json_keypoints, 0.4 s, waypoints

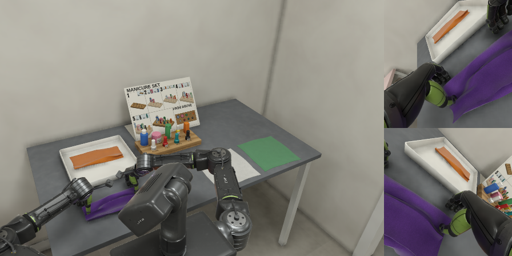R 594 -104 16, 0 0 -100, 100 6 0, 47, tips 15 16 124, 21 77 125, 4 77 125, -13 78 122, -28 80 109. L 566 105 17, 1 0 -100, -100 7 -1, 45, tips 15 -17 125, 21 -77 125, 4 -77 125, -13 -77 122, -28 -80 109. Base. Camera -419 247 967, 72 -46 -51, -52 -85 5
{"right": {"points": [593.6, -104.4, 136.2, 560.3, -106.5, 16.3, 626.8, -102.2, 16.2], "thumb": [14.9, 15.7, 124.3], "index": [21.3, 77.3, 125.3], "middle": [3.9, 77.4, 125.2], "ring": [-12.6, 77.8, 121.6], "little": [-27.8, 79.9, 109.2]}, "left": {"points": [565.1, 104.9, 137.1, 533.7, 107.3, 16.8, 599.0, 103.0, 17.5], "thumb": [15.2, -16.9, 125.0], "index": [21.1, -77.2, 125.3], "middle": [3.9, -77.5, 125.4], "ring": [-12.6, -77.5, 122.1], "little": [-27.8, -79.9, 109.3]}, "base": [0.0, 0.0, 0.000]}

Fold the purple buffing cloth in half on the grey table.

{"right": {"points": [594.7, -104.2, 143.3, 566.8, -106.2, 23.5, 621.4, -102.6, 23.2], "thumb": [14.9, 22.0, 124.3], "index": [21.2, 70.9, 125.3], "middle": [3.9, 71.1, 125.2], "ring": [-12.6, 71.5, 121.7], "little": [-27.9, 73.4, 109.2]}, "left": {"points": [569.1, 104.5, 144.7, 543.3, 106.5, 24.4, 597.6, 102.9, 25.0], "thumb": [15.2, -22.4, 124.4], "index": [21.1, -72.2, 125.3], "middle": [3.9, -72.5, 125.4], "ring": [-12.6, -70.2, 121.6], "little": [-27.9, -71.9, 109.3]}, "base": [0.2, -0.1, 0.000]}
